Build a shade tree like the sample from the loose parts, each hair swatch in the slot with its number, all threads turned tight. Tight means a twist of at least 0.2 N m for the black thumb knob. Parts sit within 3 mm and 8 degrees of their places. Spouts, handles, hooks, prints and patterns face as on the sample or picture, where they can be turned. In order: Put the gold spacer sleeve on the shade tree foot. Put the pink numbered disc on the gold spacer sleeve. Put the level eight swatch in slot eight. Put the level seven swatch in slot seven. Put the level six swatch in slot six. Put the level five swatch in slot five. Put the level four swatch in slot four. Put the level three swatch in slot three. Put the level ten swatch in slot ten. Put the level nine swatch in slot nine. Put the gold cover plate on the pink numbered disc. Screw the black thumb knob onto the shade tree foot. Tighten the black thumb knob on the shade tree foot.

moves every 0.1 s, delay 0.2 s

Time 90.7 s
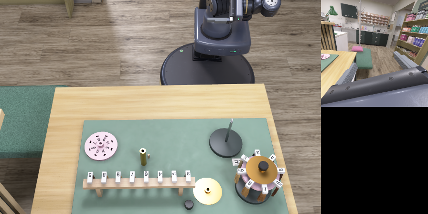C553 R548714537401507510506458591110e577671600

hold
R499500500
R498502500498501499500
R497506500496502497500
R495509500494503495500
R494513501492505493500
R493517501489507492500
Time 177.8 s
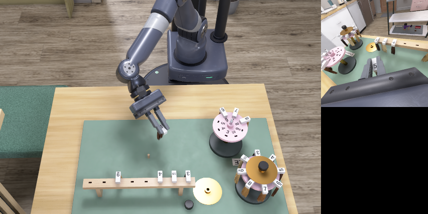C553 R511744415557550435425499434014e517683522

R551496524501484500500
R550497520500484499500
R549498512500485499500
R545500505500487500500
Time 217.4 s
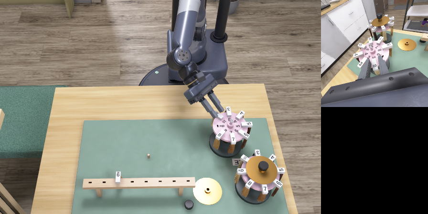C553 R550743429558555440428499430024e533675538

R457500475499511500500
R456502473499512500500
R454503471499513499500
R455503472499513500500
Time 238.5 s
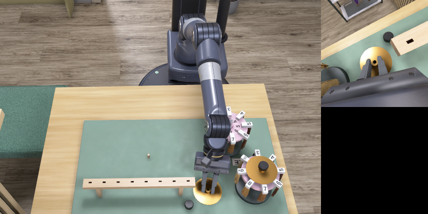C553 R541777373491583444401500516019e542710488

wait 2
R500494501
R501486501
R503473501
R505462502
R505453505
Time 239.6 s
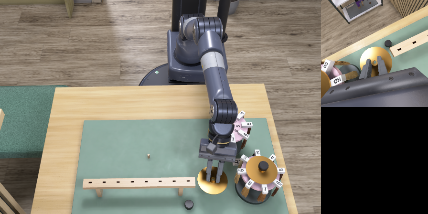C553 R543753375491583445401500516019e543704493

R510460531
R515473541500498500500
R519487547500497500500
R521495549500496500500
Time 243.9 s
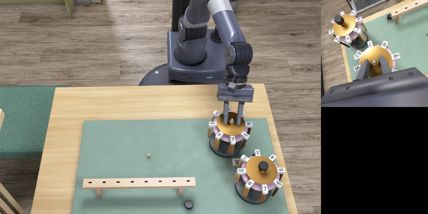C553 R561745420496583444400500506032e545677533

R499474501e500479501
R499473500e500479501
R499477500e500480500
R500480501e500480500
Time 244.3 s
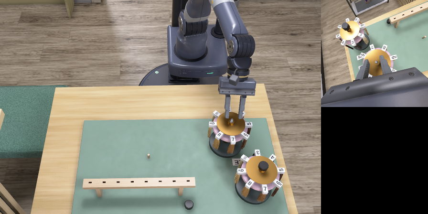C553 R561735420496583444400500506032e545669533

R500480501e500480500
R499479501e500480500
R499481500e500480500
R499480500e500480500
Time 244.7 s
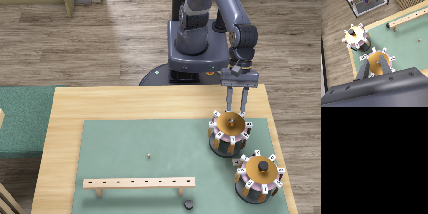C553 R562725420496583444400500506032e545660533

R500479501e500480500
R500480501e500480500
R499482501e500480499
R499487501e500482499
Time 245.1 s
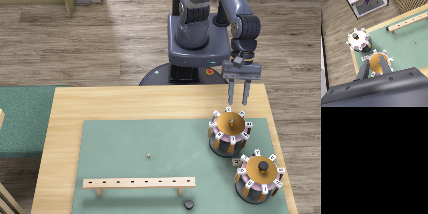C553 R562716420496583444400500506032e545649533

Re500490499
hold
hold
hold
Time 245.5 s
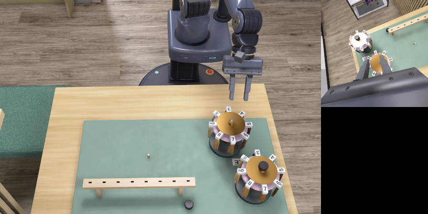C553 R561713420496583444400500506032e545644533

hold
hold
B499503497
B498509493
B496517487
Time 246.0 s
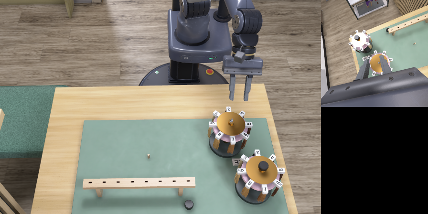C553 R561713420496583444400500506032e545644533

B494524481
B492531476
B491537471
B490543466
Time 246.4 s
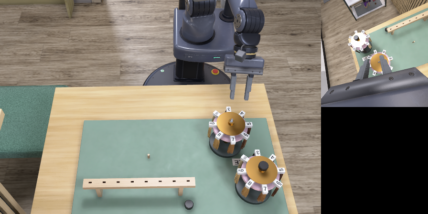C553 R562713421494583444401500511032e550644534

R500499500 B489548462
B487553459
B487557456
B486562451
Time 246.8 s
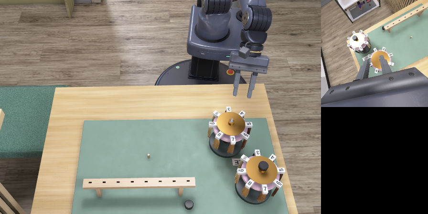C553 R566712424487583445403500523032e569644538

B486565449
B486566449
B485569446
B485570446
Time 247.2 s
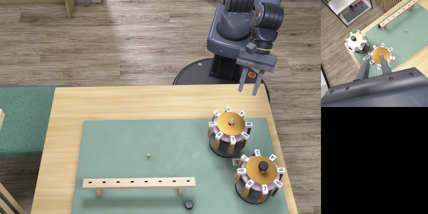C553 R570712428479583448407500538032e591644539

B485568447
B485567447
B486566448
B486564450
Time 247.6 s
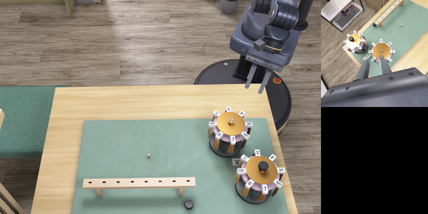C553 R575712430470583452415500553032e614644537

B486561453
B487556456
B488552459
B490546464
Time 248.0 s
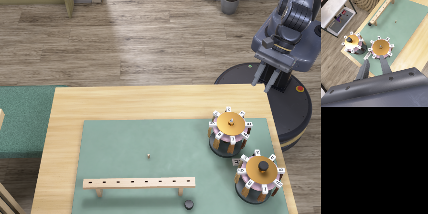C553 R581712432464583457424500565032e635644532

B491541467
B492535473
B492529477
B494521483
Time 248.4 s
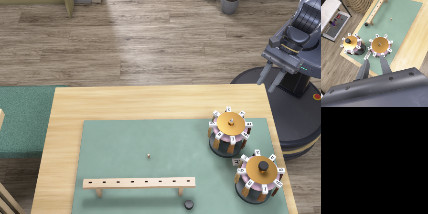C553 R584712432459583461431500572032e648644526

B496514489
B498507495
B500503497
B502506496
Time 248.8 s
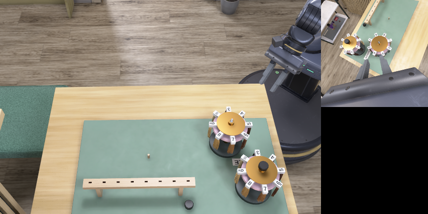C553 R586712433458583463433500575032e653644524

B504512492
B506519488
B507525484
B509530480
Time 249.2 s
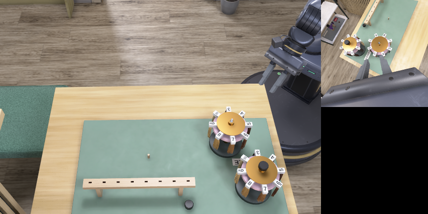C553 R585712431457583464435500576032e655644520

B511536476
B513541473
B514545470
B515550467
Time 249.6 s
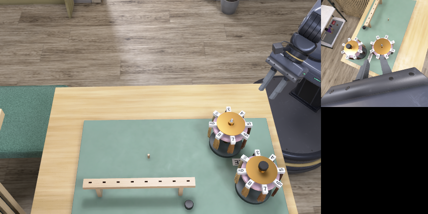C553 R584712425455583466440500580032e658644512

B517555464
B518557462
B519560460
B520563459
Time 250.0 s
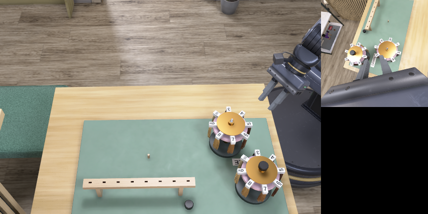C553 R580712413451583472450500587032e665644488

B521565458
B522567456
B522568454
B522567455
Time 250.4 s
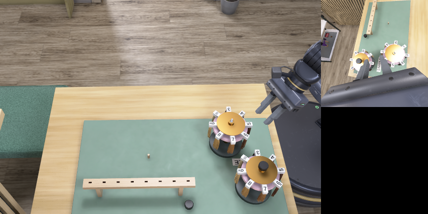C553 R575712400448583479462500592032e669644464

B523568455
B523568455
B521566456
B520564457
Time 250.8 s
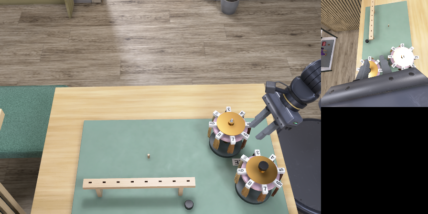C553 R567712387446583486475500597032e670644438

B520562459
B519560460
B518556463
B516552466
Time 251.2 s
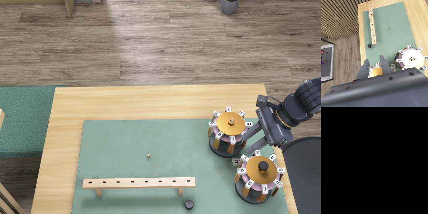C553 R560712378444583492486500599032e668644420

B515548468
B514544471
B512539474
B510534477
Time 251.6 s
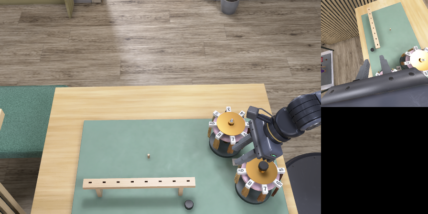C553 R553712371444583498497500600032e664644400

B508528481
B507523485
B505516490
B503510493
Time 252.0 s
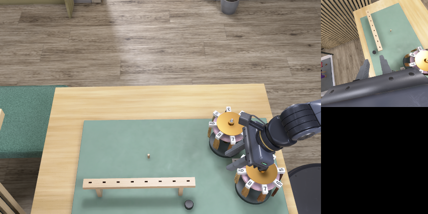C553 R548712367444583502503500600032e660644387

hold
hold
hold
hold
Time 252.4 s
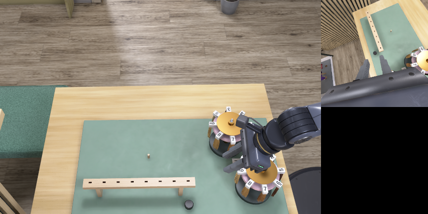C553 R546712366444583503505500600032e659644383

R499502501499502499516
R498505501498505498500
R496509501497510497500
R494512500496513496500
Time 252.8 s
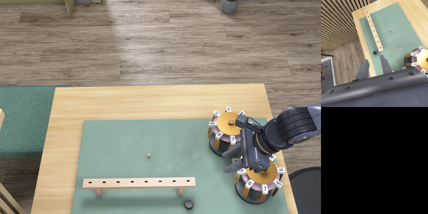C553 R546714366445584504509501600044e657645383

R492516500495515495500
R492516500495516495500
R492516500495517495500
R492516500495517495500
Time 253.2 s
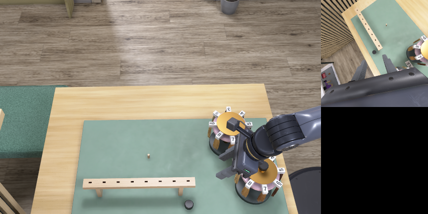C553 R543719366452587508527506596048e652647381

R493516500495516495500
R493515500495516495500
R492515500494516495500
R492516500494516495500
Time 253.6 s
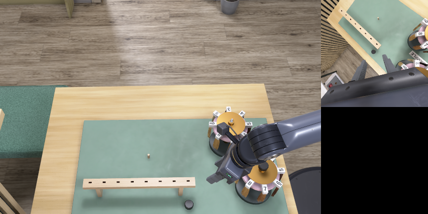C553 R539727365463592513554510583048e640654378

R493516500495516495500
R493515499495516495500
R493515499495516495500
R493516499495516495500
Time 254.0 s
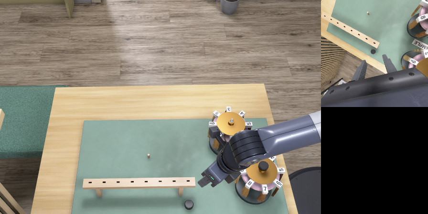C553 R535735365474596513574511566048e631661377

R493516498495516495500
R493516499495516495500
R493517499494516495500
R493517499494516495500
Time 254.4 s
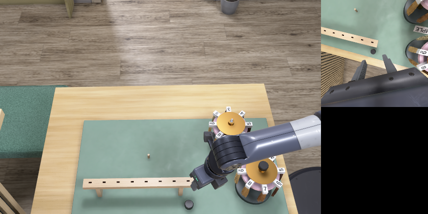C553 R532741364483598511587510548048e624668376

R493518498495516495500
R493520498495516495500
R492523498495516495500
R493525499495514495500
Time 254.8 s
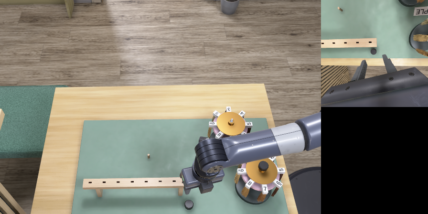C553 R528751363494600505598505521048e613681376

R496527499496510497500
R498527500498505499500
R500527500
R501525500
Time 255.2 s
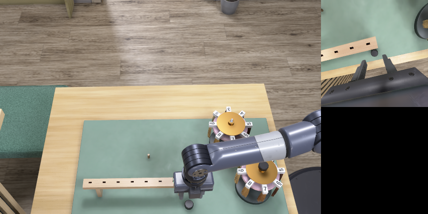C553 R525763362500600500600500505048e608691376

R501516500500500500500
R501507501
R500502501
hold
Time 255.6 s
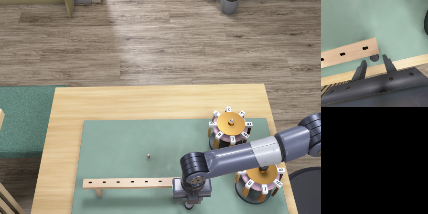C553 R525771362500600500600500505048e606694376

R501500500
hold
hold
hold
R501502500
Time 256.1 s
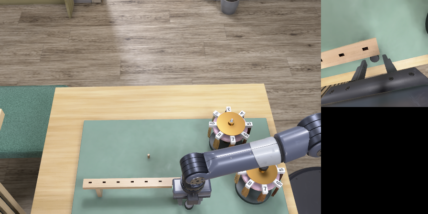C553 R525771362500600500600500505048e606694376

R501506500500500500494
R501512499
R501515499499500501500
R501513499
R501508500
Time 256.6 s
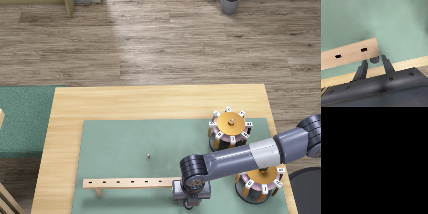C553 R525774362500600500600500505042e606695376

R501504501
hold
hold
R501498500500500500481
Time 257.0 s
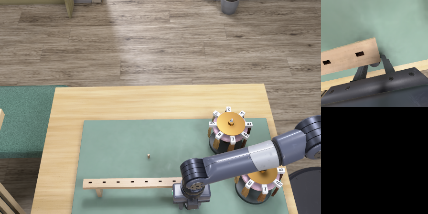C553 R525779362500600500600500505042e605696376

hold
hold
hold
hold
